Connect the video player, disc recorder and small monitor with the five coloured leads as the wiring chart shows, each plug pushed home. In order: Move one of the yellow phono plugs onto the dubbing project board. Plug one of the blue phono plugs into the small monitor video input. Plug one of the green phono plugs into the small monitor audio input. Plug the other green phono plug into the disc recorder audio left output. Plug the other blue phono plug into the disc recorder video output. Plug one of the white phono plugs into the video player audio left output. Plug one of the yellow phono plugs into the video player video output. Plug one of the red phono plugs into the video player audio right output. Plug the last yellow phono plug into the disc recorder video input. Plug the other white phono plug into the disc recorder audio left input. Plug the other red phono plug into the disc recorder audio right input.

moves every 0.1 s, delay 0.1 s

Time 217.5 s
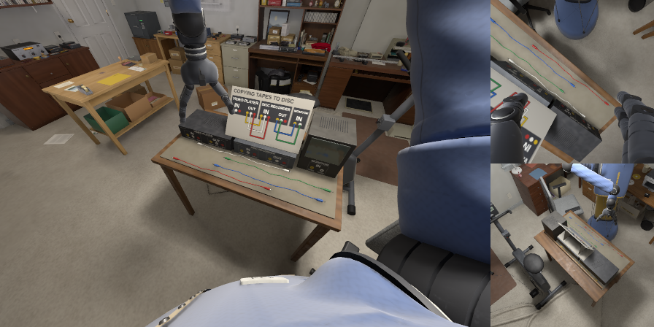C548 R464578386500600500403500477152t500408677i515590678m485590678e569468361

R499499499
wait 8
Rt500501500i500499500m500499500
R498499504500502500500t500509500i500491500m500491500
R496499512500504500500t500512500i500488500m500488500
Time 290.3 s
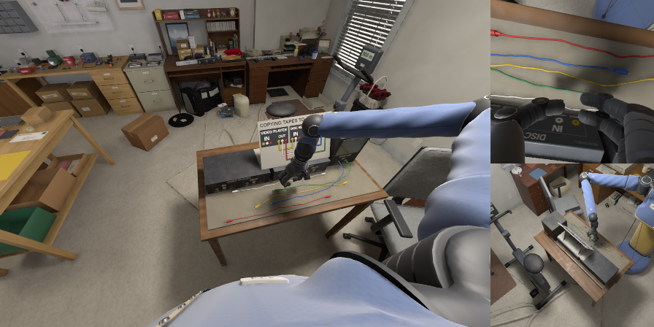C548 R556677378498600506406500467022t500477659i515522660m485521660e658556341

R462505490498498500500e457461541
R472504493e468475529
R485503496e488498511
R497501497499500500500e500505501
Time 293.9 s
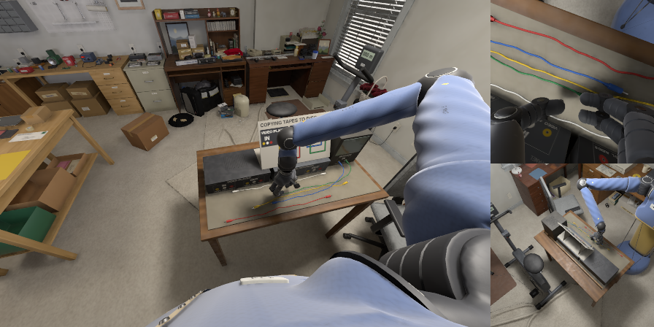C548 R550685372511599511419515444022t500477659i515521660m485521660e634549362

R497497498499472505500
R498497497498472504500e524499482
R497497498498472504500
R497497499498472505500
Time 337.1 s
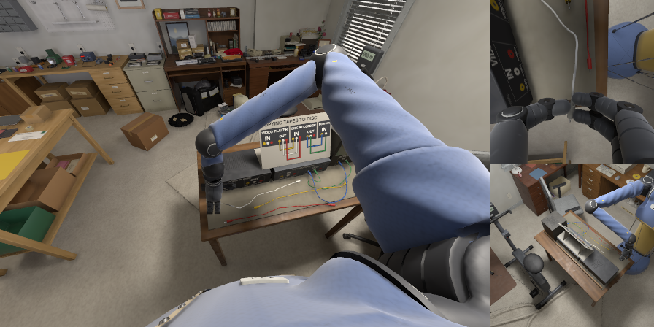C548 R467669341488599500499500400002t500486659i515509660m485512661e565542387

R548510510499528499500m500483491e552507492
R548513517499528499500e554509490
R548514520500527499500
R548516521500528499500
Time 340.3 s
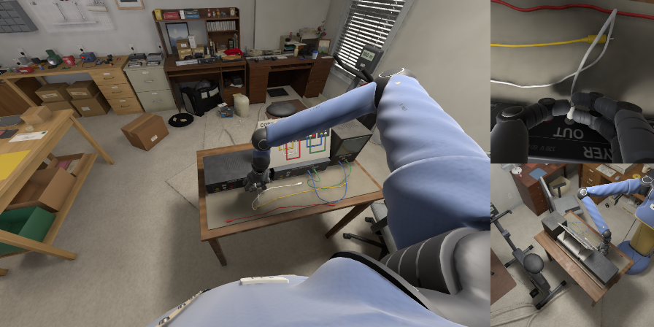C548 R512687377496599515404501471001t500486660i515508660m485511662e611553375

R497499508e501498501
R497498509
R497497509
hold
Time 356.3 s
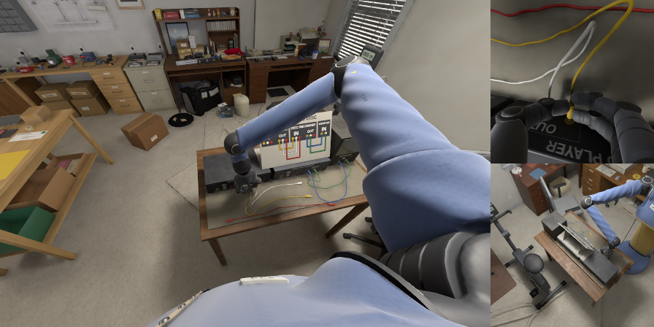C548 R503687375513598517405517474002t500485660i515507661m485511662e581548385

R497499507e498497501
R497498508e499497501
R496498508
R497498507
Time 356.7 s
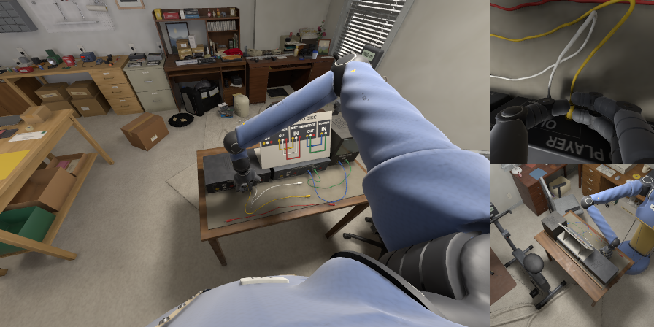C548 R502687377513598517405517474002t500485660i515507661m485511662e580547385

hold
hold
R498498503
R498498501
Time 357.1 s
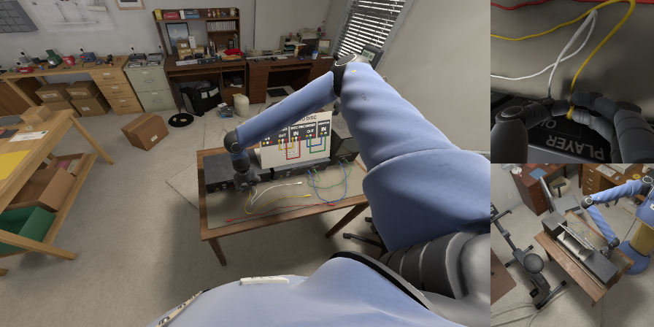C548 R502687377513598517405517474002t500485660i515508661m485511662e580547386

R498498500
hold
hold
hold
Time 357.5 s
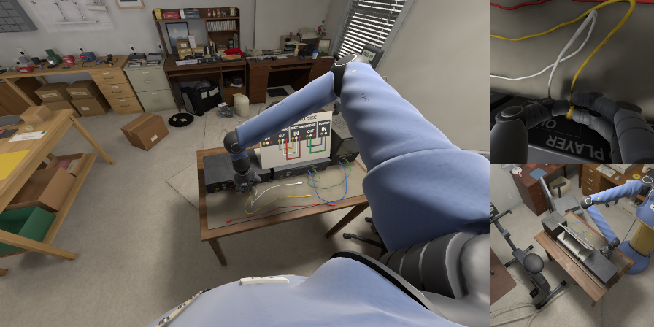C548 R502687377513598517405517474002t500485660i515507661m485511662e580547385

hold
hold
hold
Rt500510493i500495495m500492493
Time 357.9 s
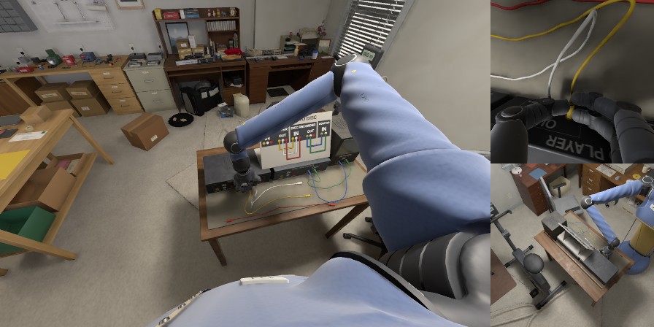C548 R502687377513598517405517474002t500485660i515507661m485511662e580547385

Rt500498499i500507499m500504497
Rt500492499i500512499m500511498
Rt500491499i500514500m500511499
Rt500493500i500509501m500511501
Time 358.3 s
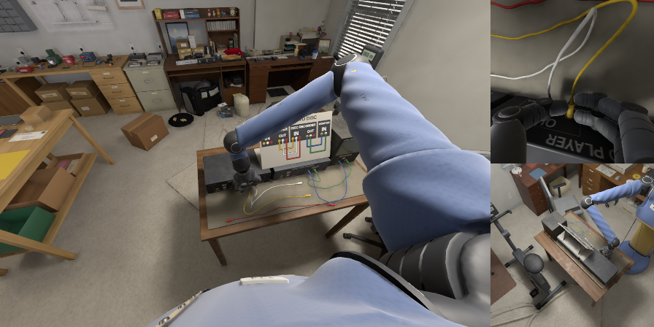C548 R502687377513598517405517474013t500481659i515515659m485516659e580547385

Rt500498500m500507501
Rm500505500
Rm500503500
R500498498
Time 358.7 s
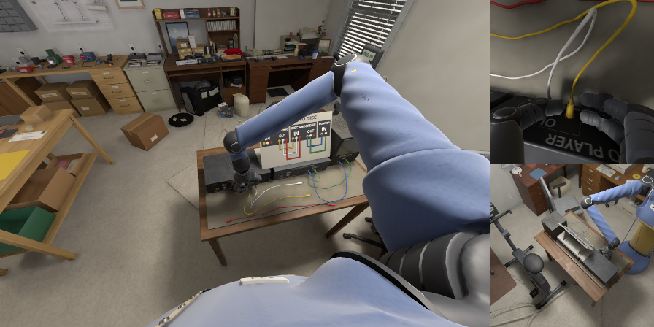C548 R502687377513598517405517474024t500477658i515522660m485524660e580547385

R500497498m500500501
R500496497m500498500
R499493495500499500500m500496500
R499486493500498500500
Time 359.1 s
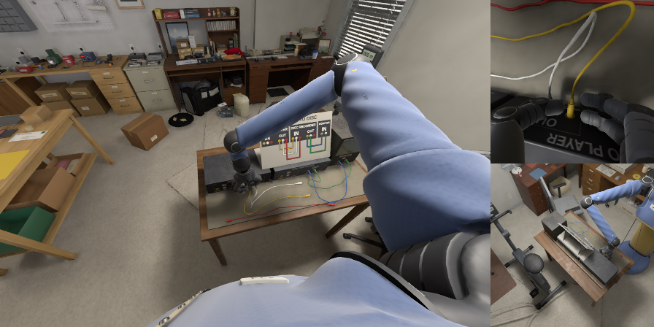C548 R502686376513598517405517474024t500477658i515522660m485524660e580546385

R497479490500494500500
R493474485499488502500
R489474480498482503500e509484497
R486481475498477503500
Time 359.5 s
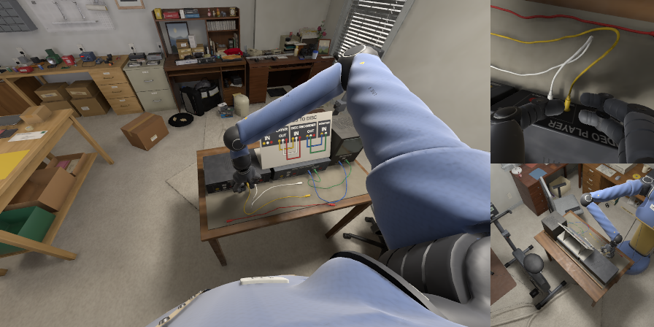C548 R500676371508598518409515461023t500477658i515522660m485522660e583541384

R483489471498474502500
R482495469498473502500
R481498468497472502500e500505500
R481500467497472502500e496505501
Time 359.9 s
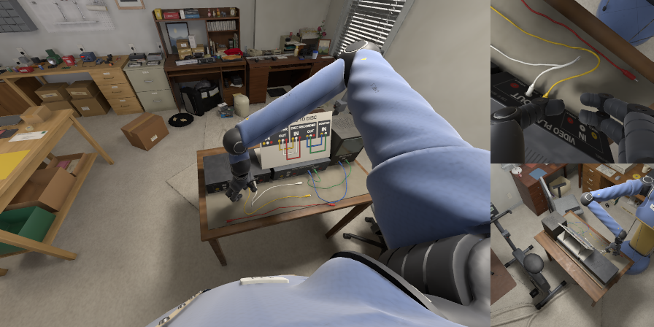C548 R493672358498599516432511427022t500477658i515522660m485522660e582539384

R482500467497473502500
R482501468497473502500
R486506470497472501500
R490509474497472501500e502512500
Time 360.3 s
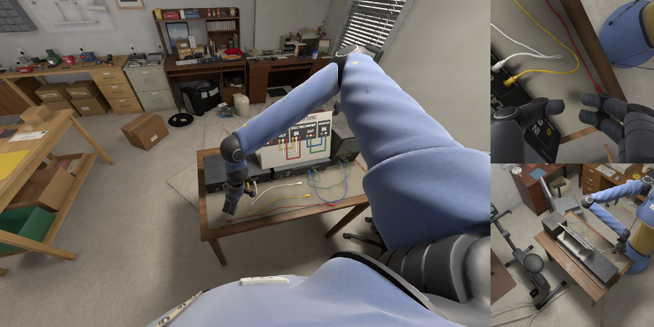C548 R485674344490599510468506405022t500477658i515522660m485522660e577541385

R494513477496473500500
R497515480496474500500
R498515483497477500500
R499511488498483500500
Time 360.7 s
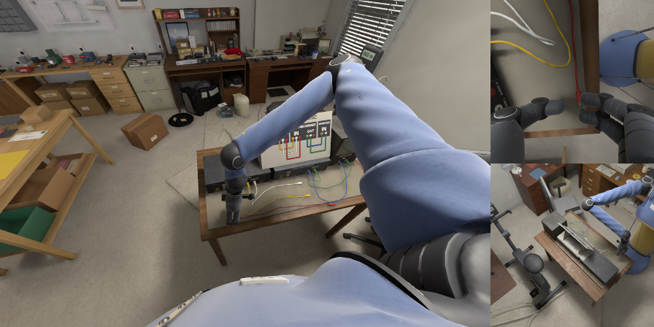C548 R483680335488599500510501400022t500477658i515522660m485522660e576547386

R499506491499490500500
R499502495500496500500
R499500498500499500500
hold
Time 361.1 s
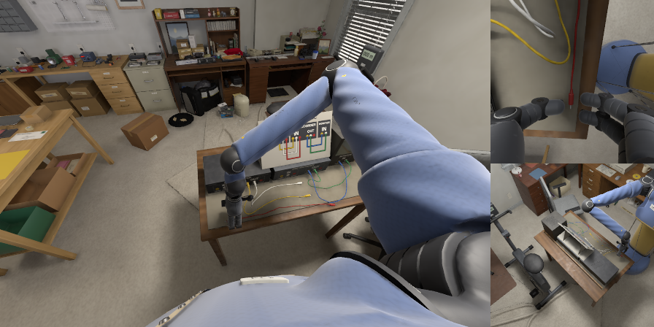C548 R483683332489599498523500403022t500477658i515522660m485522660e575551386

hold
R499505500
R498511500500499501500e505508499
R498517500
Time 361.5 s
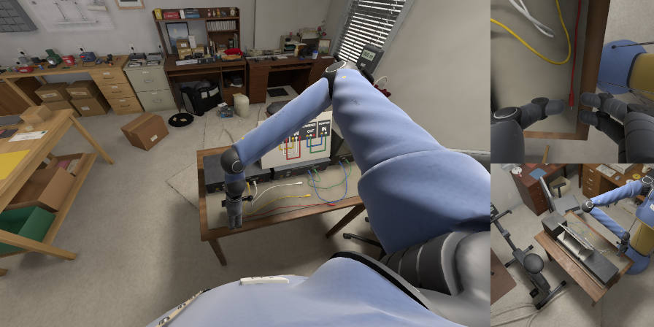C548 R482685332488599497523500403022t500477658i515522660m485522660e575552386

R499520500500499500500
R499518500
R499513500
R500508498
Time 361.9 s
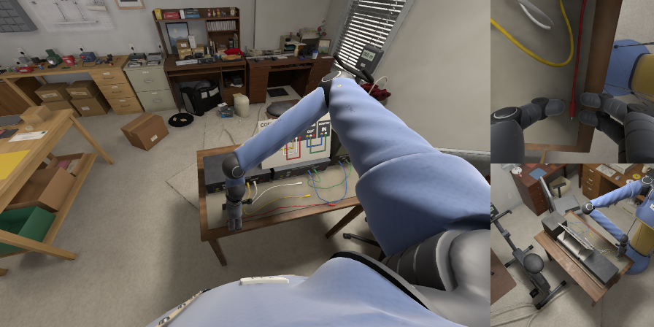C548 R482693333488599497524500403022t500477658i515522660m485522660e575559386

R500505499
R500503499
Ri500500501
hold
